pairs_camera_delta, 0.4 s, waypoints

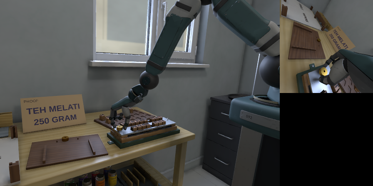R -86 140 774, -5 98 20, -93 -12 35, 18, tips 11 24 125, 19 68 125, 6 45 70. Base. Camera 365, 5 -98 -20

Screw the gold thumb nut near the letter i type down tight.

position x=+0 y=+0 z=+0 rotation rx=-0.1 ry=-0.1 rz=+0.0 grip=-17 thumb thumb_x=-9 thumb_y=+13 thumb_z=-1 index index_x=+10 index_y=-13 index_z=-1 middle middle_x=+0 middle_y=+0 middle_z=-1 | base forward=+0 left=+0 turn_left=+0.0
